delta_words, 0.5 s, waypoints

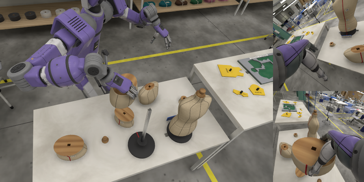R -9 648 533, 8 94 34, 93 6 -37, 96, tips 15 -22 119, 21 103 125, 4 103 126, -12 100 122. L 211 726 1002, 0 100 0, -90 0 43, 96, tips 15 12 123, 21 -106 124, 4 -106 125, -13 -107 122. Base. Camera 1788, 6 78 63, 100 -7 0

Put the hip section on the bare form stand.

R right 46 up 56 near 44 cw 21 tipright 2 close 1t498519505i499476504m500484501r501495501 L right 0
